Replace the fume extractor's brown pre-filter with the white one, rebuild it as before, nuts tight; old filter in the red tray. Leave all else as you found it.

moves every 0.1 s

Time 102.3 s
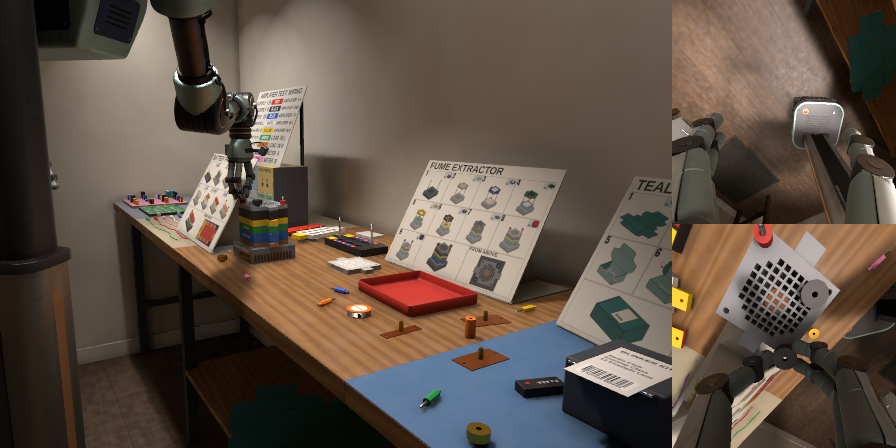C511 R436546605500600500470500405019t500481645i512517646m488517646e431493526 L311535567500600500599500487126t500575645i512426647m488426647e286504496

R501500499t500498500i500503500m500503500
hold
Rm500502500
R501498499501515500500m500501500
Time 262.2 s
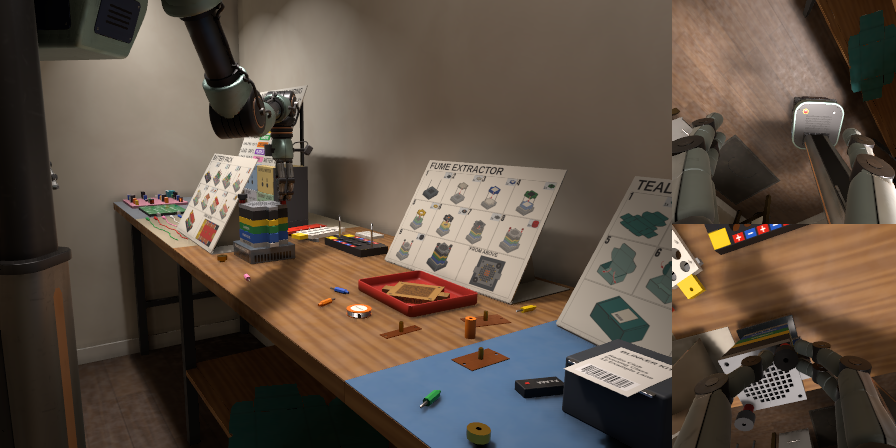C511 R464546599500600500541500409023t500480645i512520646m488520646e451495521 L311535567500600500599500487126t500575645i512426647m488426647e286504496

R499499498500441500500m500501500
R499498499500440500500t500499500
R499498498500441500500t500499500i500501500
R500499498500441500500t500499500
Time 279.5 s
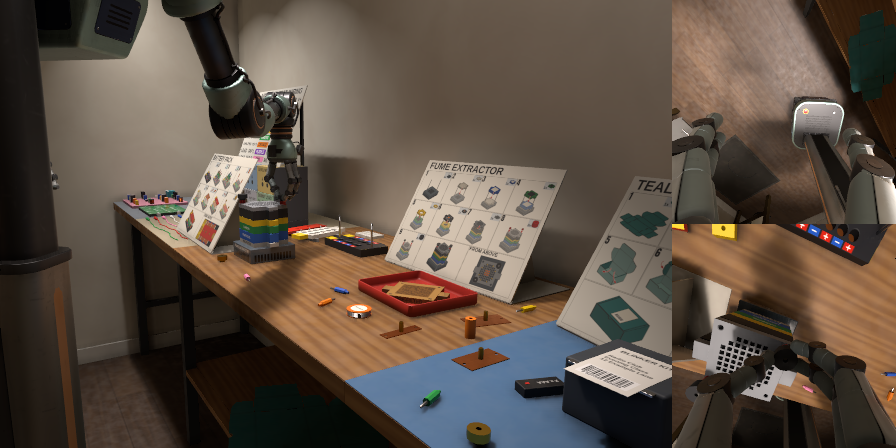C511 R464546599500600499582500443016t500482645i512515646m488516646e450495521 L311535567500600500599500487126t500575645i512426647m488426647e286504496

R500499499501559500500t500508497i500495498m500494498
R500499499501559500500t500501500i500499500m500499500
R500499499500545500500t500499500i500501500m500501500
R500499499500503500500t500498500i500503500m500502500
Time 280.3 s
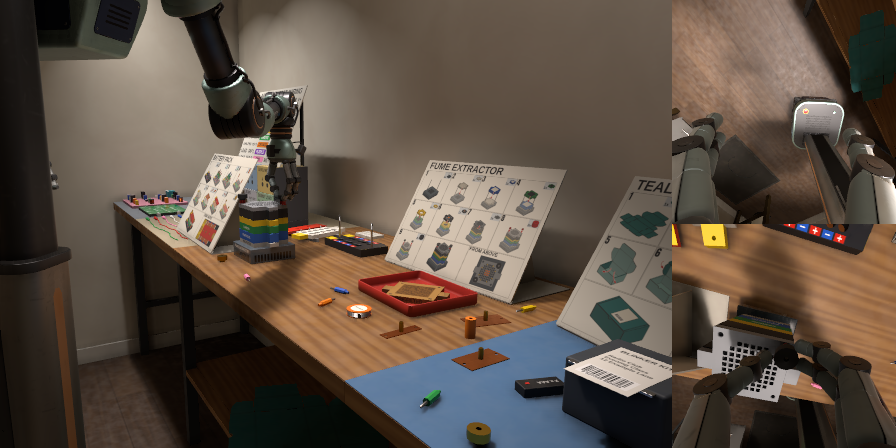C511 R464546599500600500581500441025t500478646i512520646m488521647e450495521 L311535567500600500599500487126t500575645i512426647m488426647e286504496

R500499498500440500500
R500500497500440500500
R500499498500440500500
R501499498500441500500
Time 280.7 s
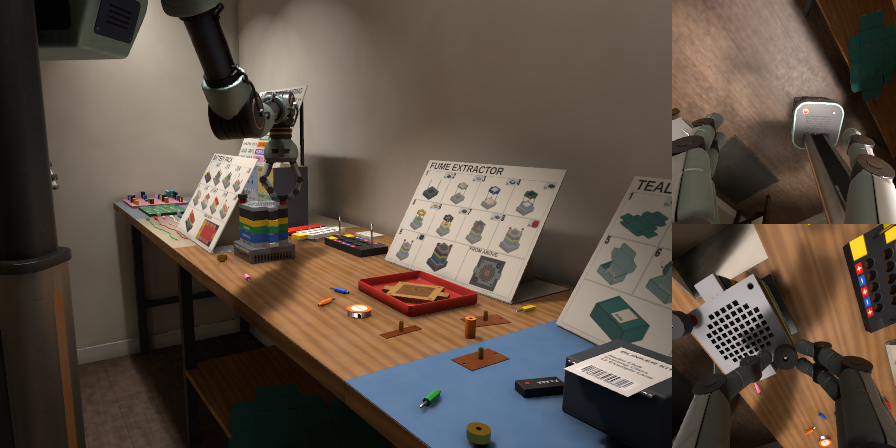C511 R464546598500600500597500523025t500478645i512521646m488521647e450496520 L311535567500600500599500487126t500575645i512426647m488426647e286504496

R501499498500441500500t500499500i500501500
R501499498500440500500
R501499498500440500500
R501499498500440501500
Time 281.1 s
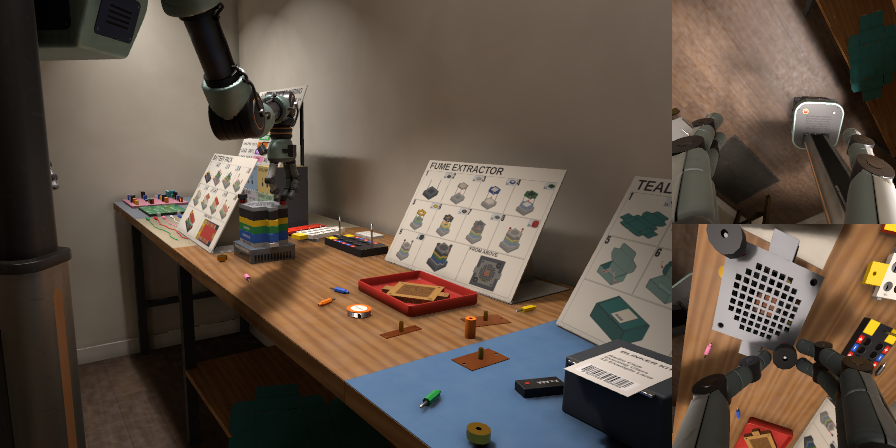C511 R464546598501600500556500583027t500477646i512522646m488521647e451496520 L311535567500600500599500487126t500575645i512426647m488426647e286504496

R501499498500440501500
R501499499500440500500
R501499499500441500500
R501499499500441500500
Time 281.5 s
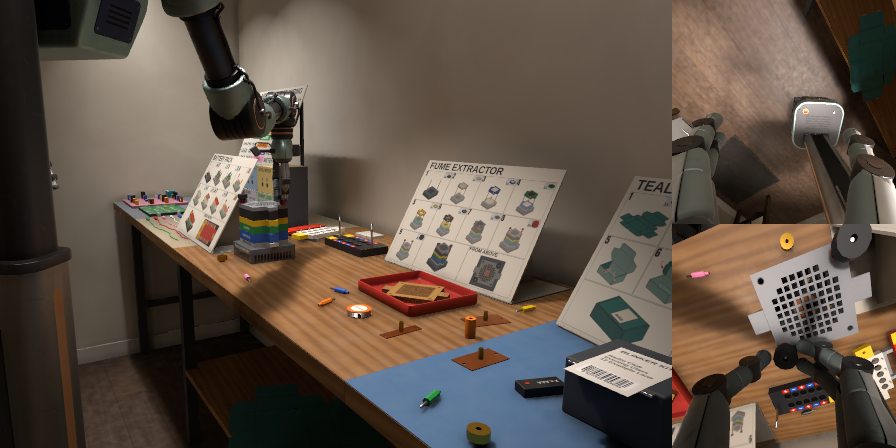C511 R465546598500600500464500593027t500477646i512522646m488521647e451496520 L311535567500600500599500487126t500575645i512426647m488426647e286504496

R501499500500441500500
R501499500500440500500
R501499500500441500500
R501499500500441500500
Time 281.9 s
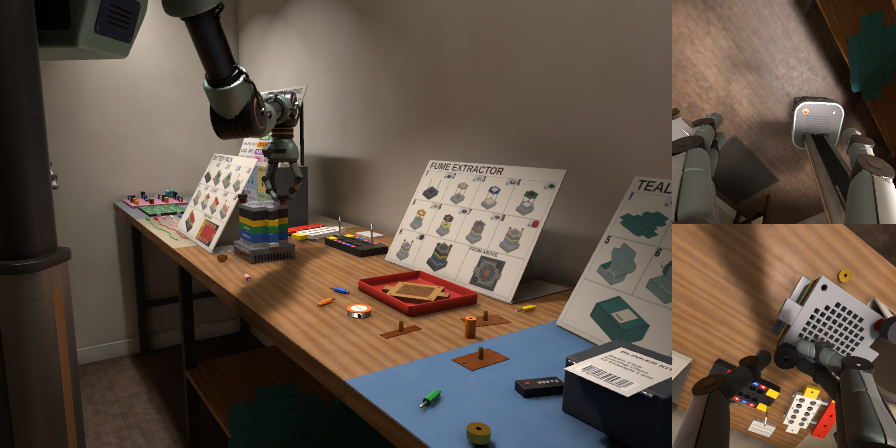C511 R465546598500600500406500533027t500477646i512522646m488521647e451496520 L311535567500600500599500487126t500575645i512426647m488426647e286504496

R500499500500441500500
R500499500500441500500
R499499500500441500500
R499499500500440500500
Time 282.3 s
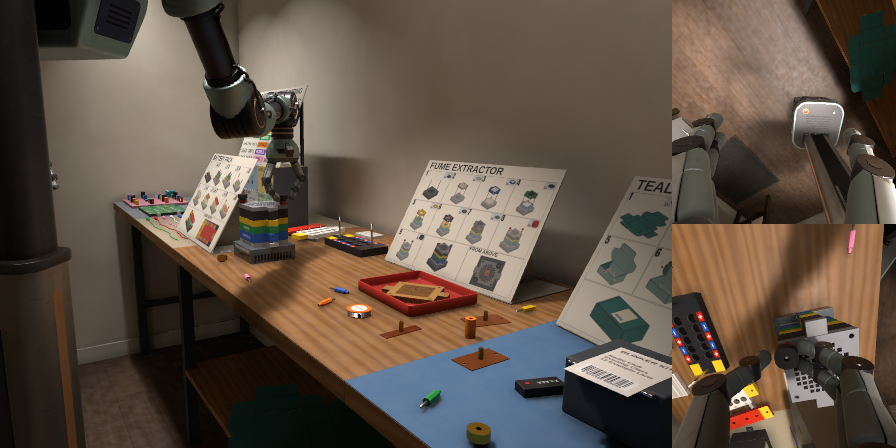C511 R465546599500600500413500451027t500477646i512522646m488521647e451495521 L311535567500600500599500487126t500575645i512426647m488426647e286504496

R499499499500440500500
R499499499500444500500
R500499499500462500500
R500499499500484500500
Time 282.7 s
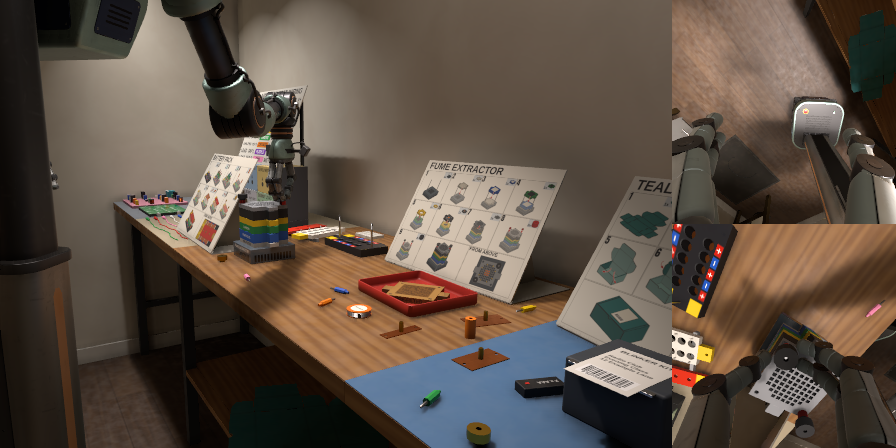C511 R465546599500600500461500408027t500477646i512522646m488521647e451495521 L311535567500600500599500487126t500575645i512426647m488426647e286504496

hold
hold
R500498499501501500500t500503500i500497500m500496500
R500498499501506500500t500505500i500495500m500494500
R501499499500525500500t500505500
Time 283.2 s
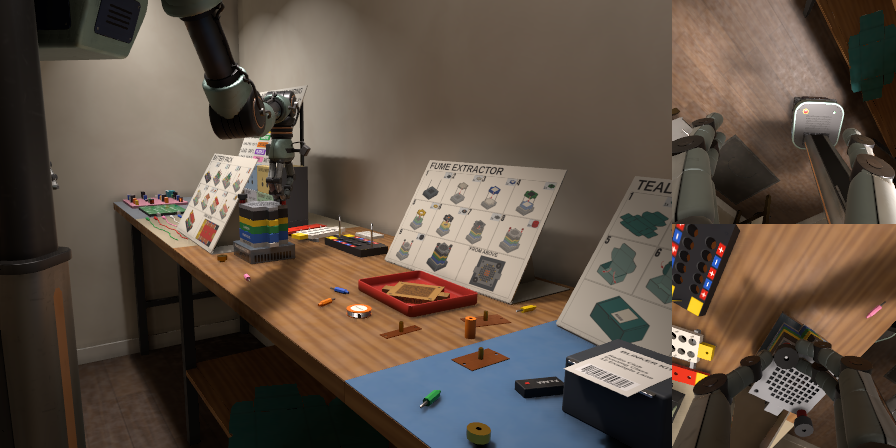C511 R465546599500600500459500409022t500480646i512520647m488519647e451496521 L311535567500600500599500487126t500575645i512426647m488426647e286504496

R501500498500545501500t500505500i500495500m500499500
R501499499500556500500t500503499i500498499m500496498
R501500499500559500500t500511495i500492497m500489496
R500499499500559500500t500519491i500487495m500482493
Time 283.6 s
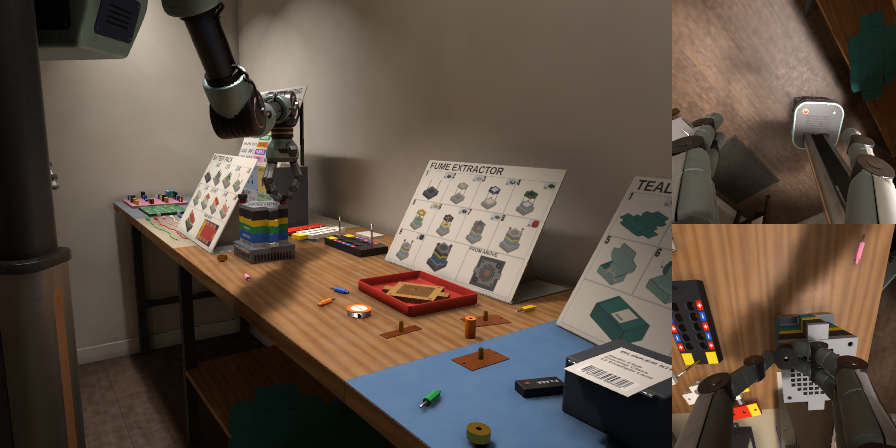C511 R465546599500600500409500459017t500483645i512517646m488517647e451495521 L311535567500600500599500487126t500575645i512426647m488426647e286504496

R501499498500558500500t500520491i500485494m500481493
R500499498500559500500
R500499498501558500500
R500499498501558500500
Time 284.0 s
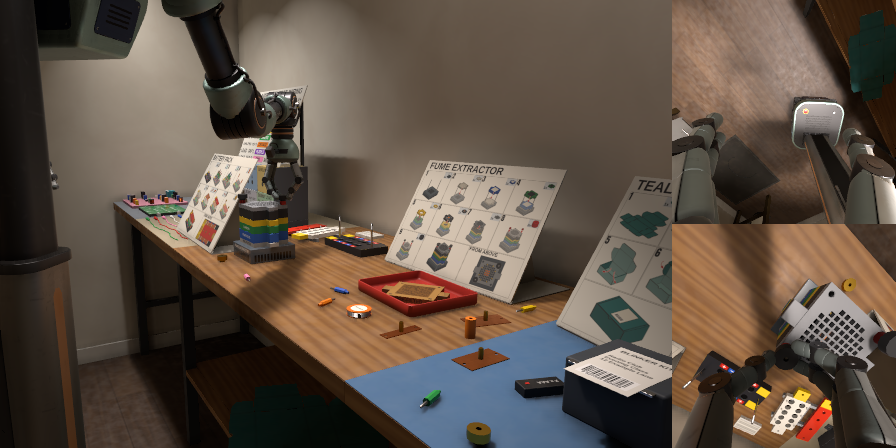C511 R465546598500600500405500531015t500484645i512516646m488516646e451496520 L311535567500600500599500487126t500575645i512426647m488426647e286504496

R500499498500558500500
R500499499500559500500
R499499499500558500500
R500499499500550500500
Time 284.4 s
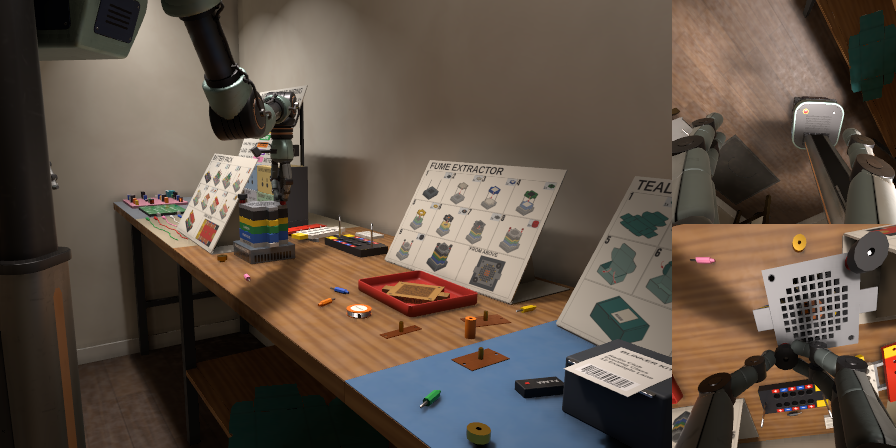C511 R464546598500600500468500595015t500484645i512516646m488516646e451496520 L311535567500600500599500487126t500575645i512426647m488426647e286504496

R500500499500540500500
R500499499500536500500
R500499499500536500500
R500500499500536500500
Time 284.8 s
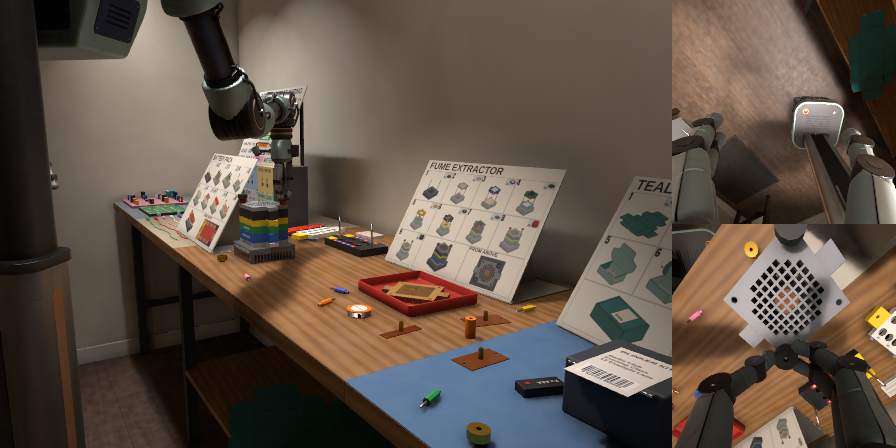C511 R464546598500600500522500597015t500484645i512516646m488516646e451496520 L311535567500600500599500487126t500575645i512426647m488426647e286504496

R500500499500536500500
R500500499500535500500
R500500499500535500500
R500500499500536500500
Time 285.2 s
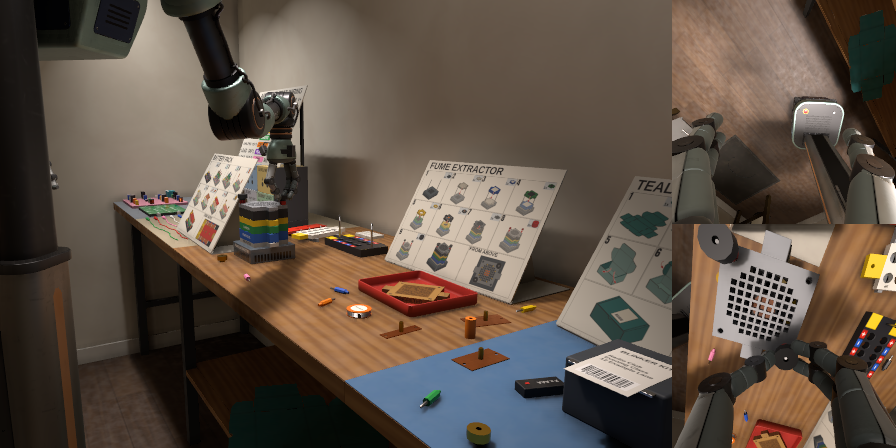C511 R464546598500600500567500574015t500484645i512515646m488516646e451496520 L311535567500600500599500487126t500575645i512426647m488426647e286504496

R500500499500536500500
R500500499500536500500
R500500499500534500500
R501500499500526500500
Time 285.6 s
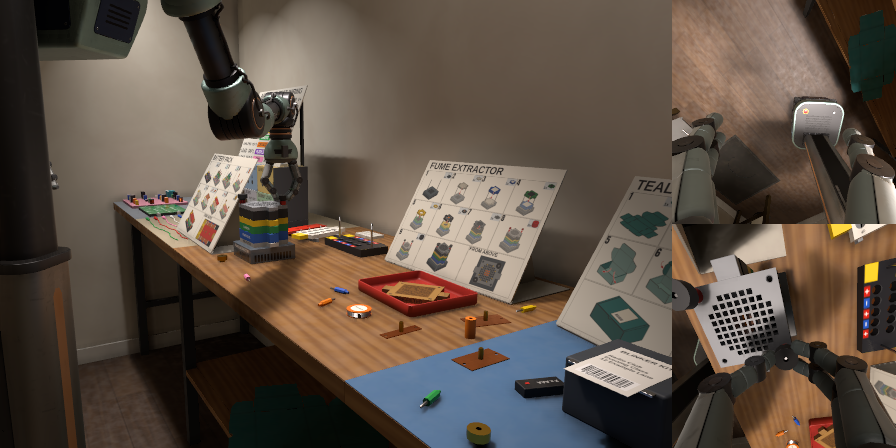C511 R464546598500600500594500533015t500484645i512515646m488516646e450496520 L311535567500600500599500487126t500575645i512426647m488426647e286504496

R501500499500518500500
R501500499500514500500
R501500499500512500500
R501500499500512500500
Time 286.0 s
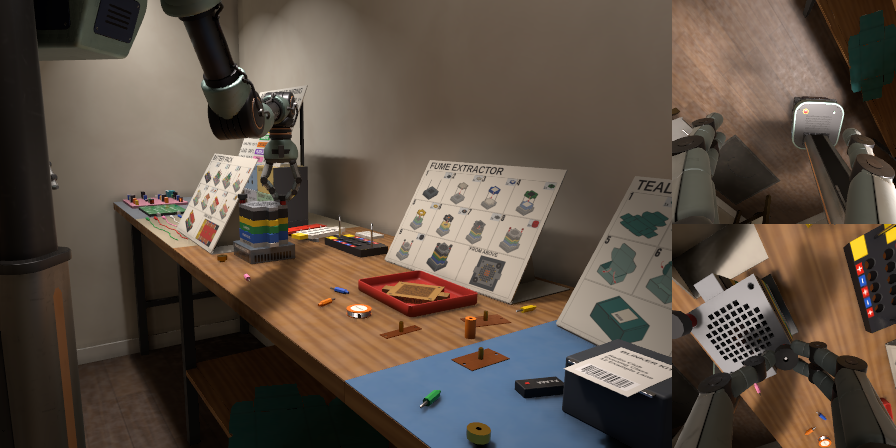C511 R464546598500600500599500511015t500484645i512515646m488516646e450496520 L311535567500600500599500487126t500575645i512426647m488426647e286504496

R501500499500512500500
R501500499500512500500
R501500499500512500500
R501500499500512500500
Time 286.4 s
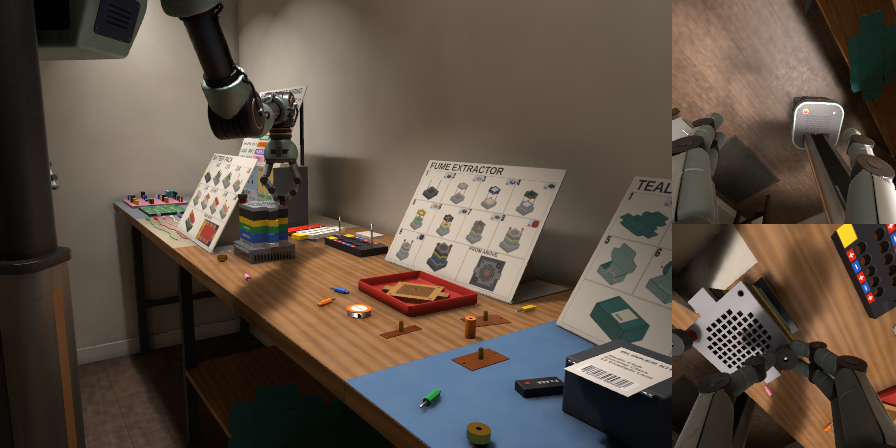C511 R464546598500600500600500495015t500484645i512515645m488516646e450496520 L311535567500600500599500487126t500575645i512426647m488426647e286504496

R501500499500512500500
R500500499500512500500
R501499499500498500500i500488496
hold
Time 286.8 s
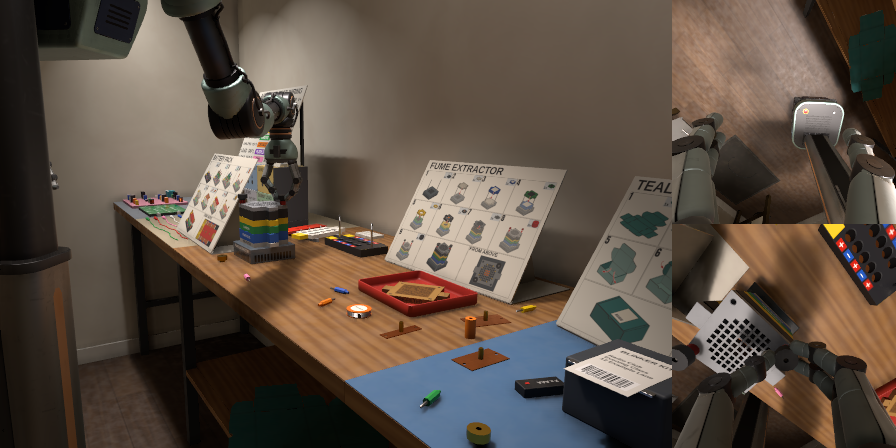C511 R464547599501600499599499485015t500483645i512515645m488516647e450496521 L311535567500600500599500487126t500575645i512426647m488426647e286504496

hold
hold
hold
R501499498501500501500t500514494i500492497m500487495
Rt500504498i500498499m500496499
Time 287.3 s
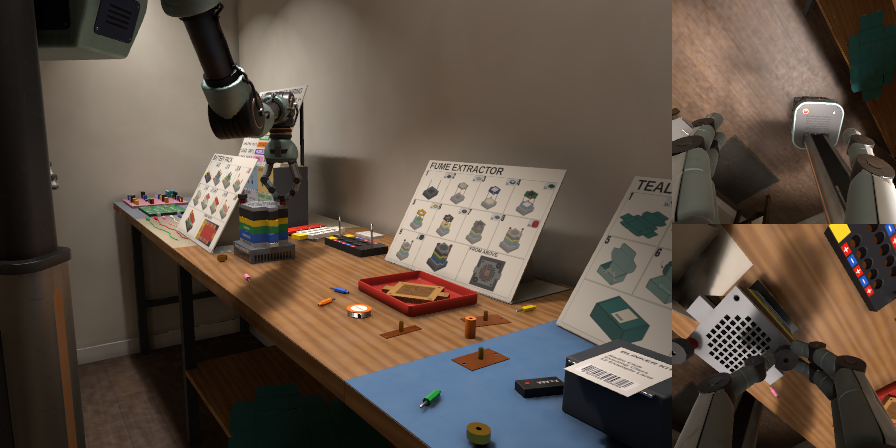C511 R464546599500600500599500489015t500483645i512515646m488516647e450496520 L311535567500600500599500487126t500575645i512426647m488426647e286504496

Rt500499500i500501500m500501500
R500498498t500498500i500502500m500502500
R500489498t500498500i500504500m500504500
R500479498t500497500i500505500m500505500
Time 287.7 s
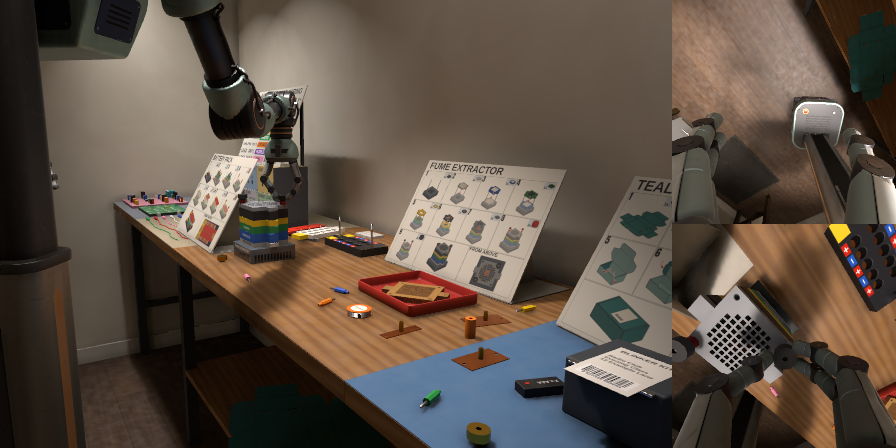C511 R464546598500600500599500489020t500480645i512517646m488518647e451496520 L311535567500600500599500487126t500575645i512426647m488426647e286504496

R499469496t500496500i500505500m500505500
R499466492t500496500i500505501m500504500
R499469489t500492500i500509501m500507500
R499475488
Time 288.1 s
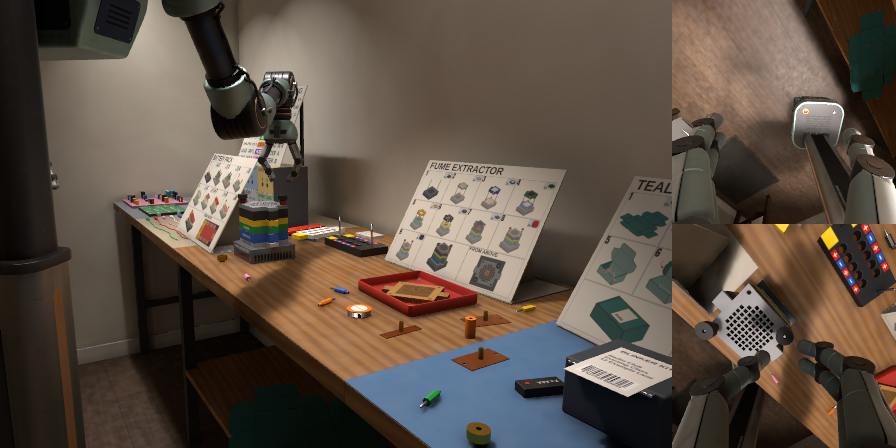C511 R464532596500600501599500489032t500475645i512524647m488524647e452496520 L311535567500600500599500487126t500575645i512426647m488426647e286504496

R499486492m500505500
hold
hold
hold
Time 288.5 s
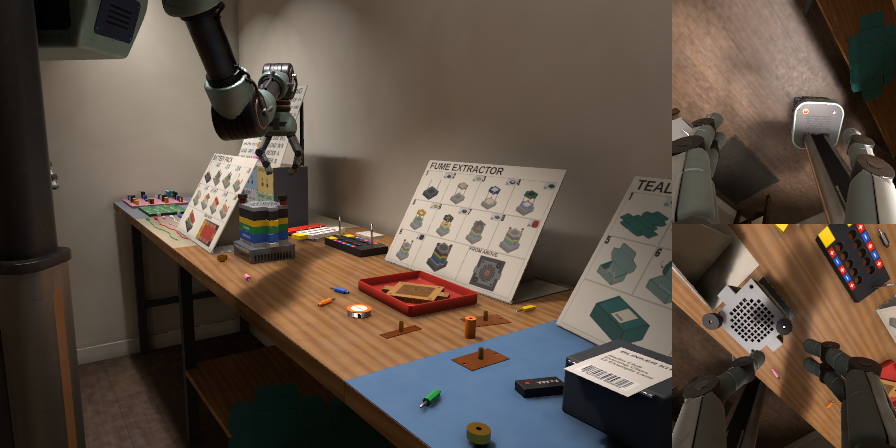C511 R464529594500600500599500489041t500470645i512529647m488529647e452496519 L311535567500600500599500487126t500575645i512426647m488426647e286504496

hold
R500499498
R500496498 L500497498
R500490498e500490501 L500490499e501491501
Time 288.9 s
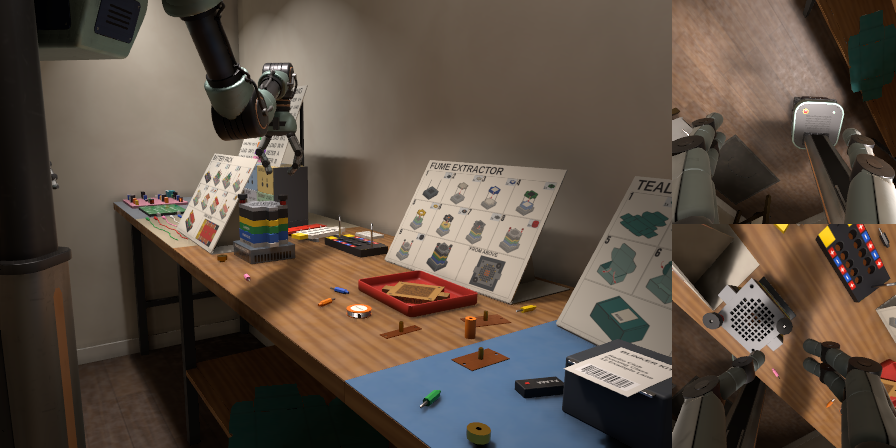C511 R463528594500600500599500489041t500470645i512529647m488529647e452496519 L311535567500600500599500487126t500575645i512426647m488426647e286504496

R500482499e500481501 L500482499e502482501
R500478499e500476501 L500477499e502477501
R500479498e500478501 L500479498e501479500
R500485499e500484501 L500485499e501485501
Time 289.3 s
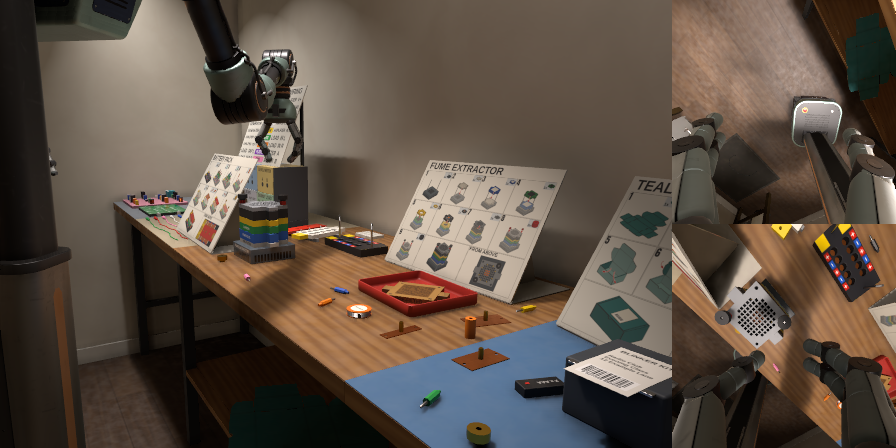C511 R463520594500600500599500489041t500470645i512529647m488529647e452488519 L311526567500600500599500487126t500575645i512426647m488426647e286495496

L500493499
R500498499 L500498499
hold
hold
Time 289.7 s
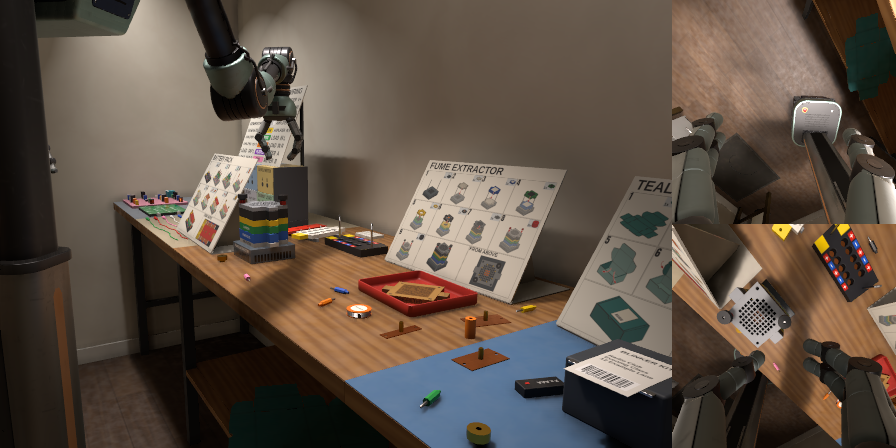C511 R463519594500600500599500489041t500470645i512529647m488529647e452486519 L311525567500600500599500487126t500575645i512426647m488426647e286494496

hold
hold
hold
hold
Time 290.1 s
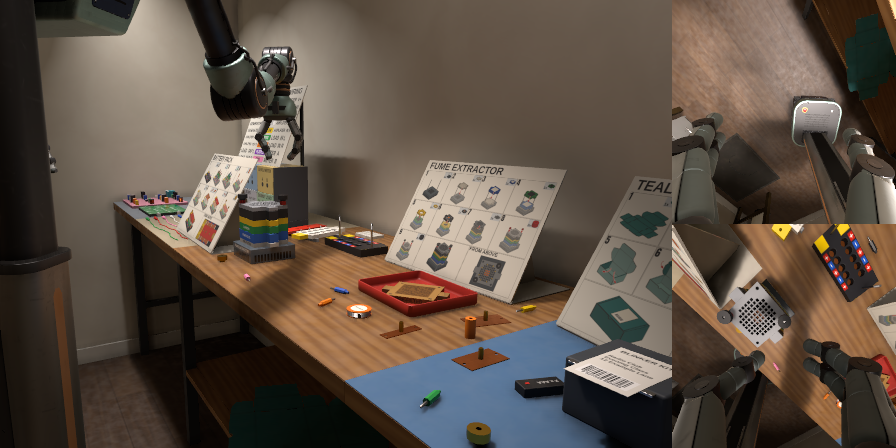C511 R463519594500600500599500489041t500470645i512529647m488529647e452486519 L311525567500600500599500487126t500575645i512426647m488426647e286494496

hold
hold
hold
hold
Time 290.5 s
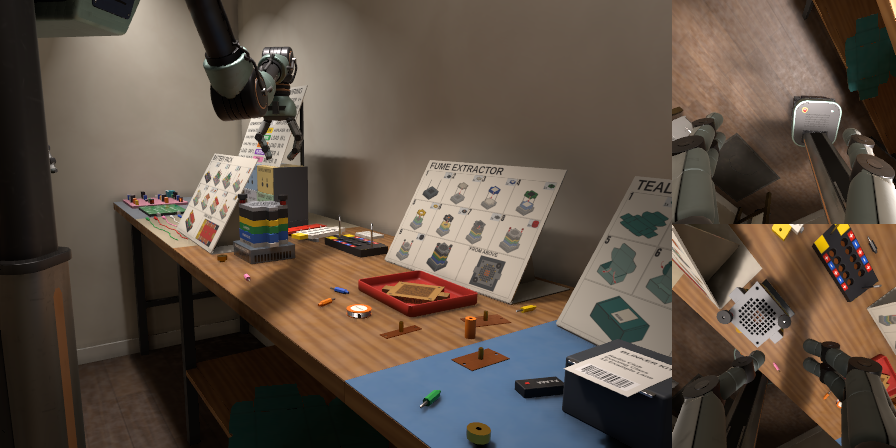C511 R463519594500600500599500489041t500470645i512529647m488529647e452486519 L311525567500600500599500487126t500575645i512426647m488426647e286494496

done
